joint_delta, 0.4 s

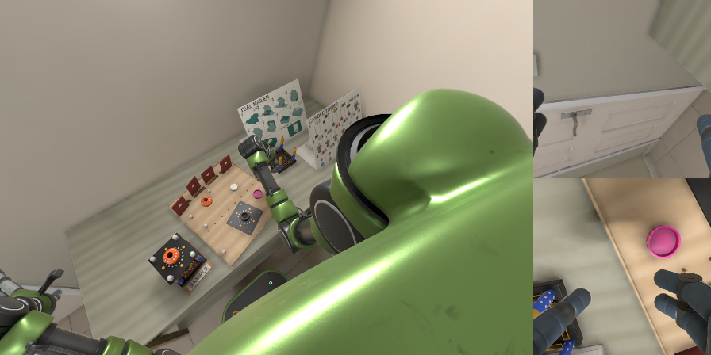R joints 12 8 99 -39 -100 -105, 491 -375 122, 0 2 -100, 11 99 2, 55, tips 0 -36 145, 12 36 147, -12 35 147. L joints 25 0 130 0 -109 0, 524 427 301, 80 37 -47, -43 -20 -88, 126, tips 0 75 145, 12 -74 147, -12 -74 147. Torso joints 689. Base. Head -40 57. Camera 87 -44 901, 42 -34 -84, -64 -77 0

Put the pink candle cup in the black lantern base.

R414445467497556571501t500500500i500500500m500499500 L500500499500500500500 B500500500 E501499
